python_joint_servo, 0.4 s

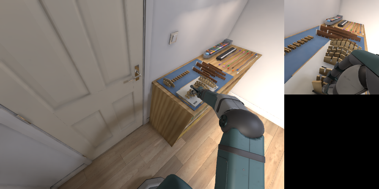R joints -34 56 72 3 44, 682 456 895, 3 52 -85, 100 0 4, 0, tips 15 39 124, 21 54 125, 4 54 126. Torso joints 613. Base. Head 52 49. Camera -11 235 1562, 41 52 -75, 78 -62 0
arm.servo_j([-0.587, 0.986, 1.259, 0.045, 0.766])
arm.gripper.move(0.000)
arm.move_thumb(0.015, 0.039, 0.124)
arm.move_index(0.021, 0.054, 0.125)
arm.move_middle(0.004, 0.054, 0.126)
torso.move(0.613)
base.move(0.000, 0.000, 0.000)
head.move(0.900, 0.849)

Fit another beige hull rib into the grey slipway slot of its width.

arm.servo_j([-0.585, 0.976, 1.285, 0.037, 0.763])
arm.move_thumb(0.016, 0.046, 0.122)
arm.move_index(0.020, 0.050, 0.124)
arm.move_middle(0.005, 0.051, 0.124)
